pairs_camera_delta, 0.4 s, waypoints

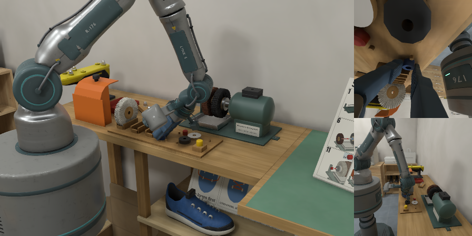R -66 58 1352, -56 61 56, -56 21 -80, 25. Base. Camera 569, -3 -93 -37

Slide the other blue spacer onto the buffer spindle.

position x=+4 y=-37 z=+11 rotation rx=-3.8 ry=+1.1 rz=-4.2 grip=-25 | base forward=+0 left=+0 turn_left=+0.0
